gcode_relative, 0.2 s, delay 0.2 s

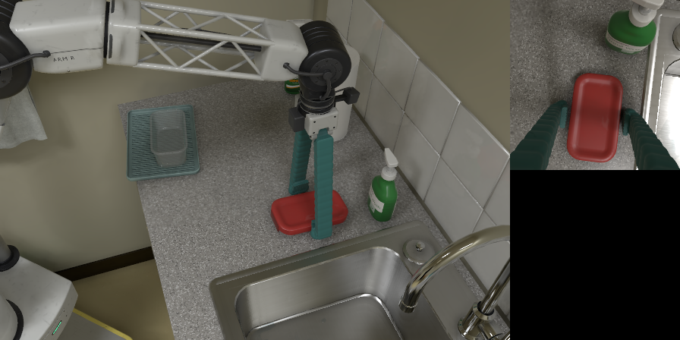R 754 490 27, 2 2 -100, 71 -71 0, 109. Camera 979 -234 955, -31 61 -73, 90 45 0

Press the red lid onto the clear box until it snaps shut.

G91 G1 X0.0 Y0.0 Z0.0 A0.0 B0.0 C0.0 S83.8
